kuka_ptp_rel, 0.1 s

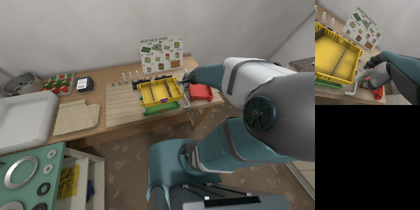R joints 7 -7 137 13 0, 463 -36 243, 0 0 -100, 99 -13 0, 38, tips 15 20 124, 24 73 125, 6 74 126. Torso joints 648. Base. Head -4 58. Camera 9 169 766, 53 -3 -84, -6 -100 0

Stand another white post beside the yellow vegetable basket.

PTP_REL {A1 -0.01, A2 -0.23, A3 -0.13, A4 0.36, A5 0.01}
GRIP(37.8)
